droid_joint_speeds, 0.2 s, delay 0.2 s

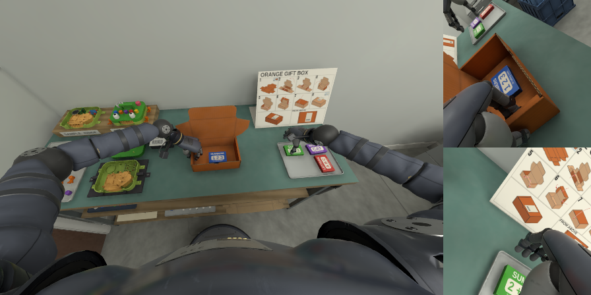R joints 22 70 -45 108 39 -48 47, 500 -377 85, 0 0 -100, 100 -4 0, 75, tips 15 1 124, 21 92 125, 4 92 125, -12 92 122, -28 94 107. L joints 65 35 -92 83 99 -49 -58, 500 89 41, 2 6 -100, 8 99 7, 4, tips 17 -33 124, 24 -53 125, 6 -51 124, -10 -44 56, -22 -41 50. Torso joints 770. Base. Head -6 56. Camera 121 -8 669, 56 -6 -83, -10 -99 0

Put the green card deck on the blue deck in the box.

[-0.02, 0.05, -0.01, -0.14, 0.13, 0.15, -0.15, 0.21, 0.000, 0.000, 0.000, 0.000, 0.000, 0.000, 0.000, 0.000, 0.000, 0.000, 0.000, 0.000, 0.000, 0.000, 0.000, 0.00, 0.00, 0.00, 0.00, 0.00, 0.00, 0.00, 1.00, 0.000, 0.000, 0.000, 0.000, 0.000, 0.000, 0.000, 0.000, 0.000, 0.000, 0.000, 0.000, 0.000, 0.000, 0.000, 0.000, 0.000, 0.000, 0.00, 0.00, 0.00]
